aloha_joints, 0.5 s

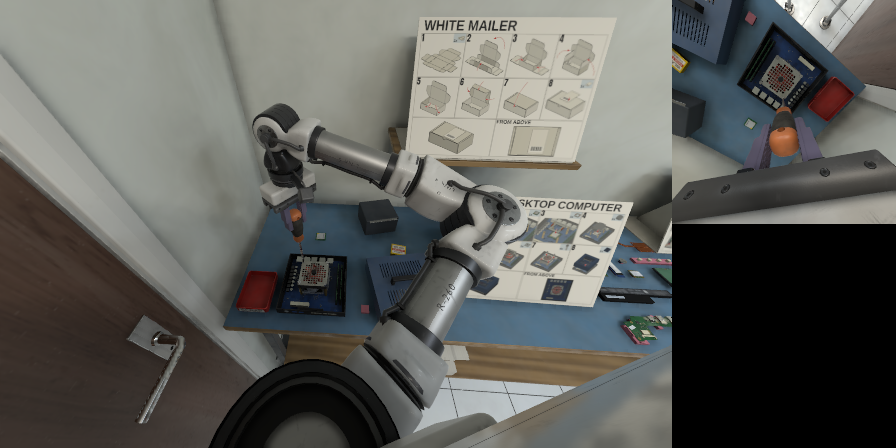R joints 65 100 -72 116 -73 102 -155, 650 -40 242, 0 -1 -100, -50 87 -1, 31. Torso joints 677. Base. Head -16 45. Camera 248 -23 622, 68 -20 -71, -28 -96 0
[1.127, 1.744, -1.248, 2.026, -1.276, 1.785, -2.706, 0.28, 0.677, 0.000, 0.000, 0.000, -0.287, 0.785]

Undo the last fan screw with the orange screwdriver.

[1.155, 1.832, -1.286, 2.017, -1.213, 1.708, -2.532, 0.20, 0.678, 0.000, 0.000, 0.000, -0.285, 0.785]
